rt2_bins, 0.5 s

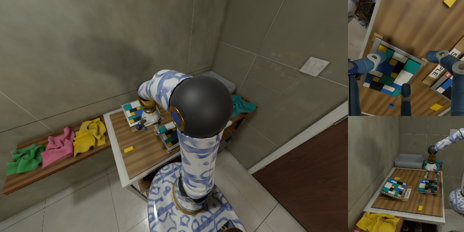R 399 15 185, 1 -1 -100, 100 1 1, 74, tips 0 -45 147, 39 23 147, -39 22 147. Base. Head -30 48. Camera 9 111 710, 58 -34 -74, -50 -87 0

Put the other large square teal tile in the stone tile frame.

1 128 128 128 128 128 128 122 128 128 128 128 128 128 128 128 128 128 128 128 128 128
